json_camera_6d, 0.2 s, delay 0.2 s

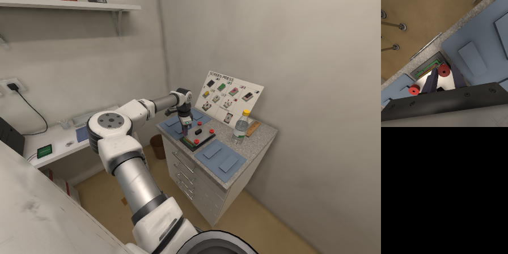R -34 25 741, 0 76 65, -31 -61 72, 32. Base. Camera 556, 0 -77 -64
{"arm": {"position": [-0.034, 0.025, 0.741], "rotation": [-0.950, 0.199, -0.241, -0.313, -0.614, 0.725], "gripper": 0.032}, "base": [0.000, 0.000, 0.000]}

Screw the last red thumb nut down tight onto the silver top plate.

{"arm": {"position": [-0.034, 0.025, 0.741], "rotation": [-0.923, 0.247, -0.296, -0.385, -0.596, 0.705], "gripper": 0.016}, "base": [0.000, 0.000, 0.000]}
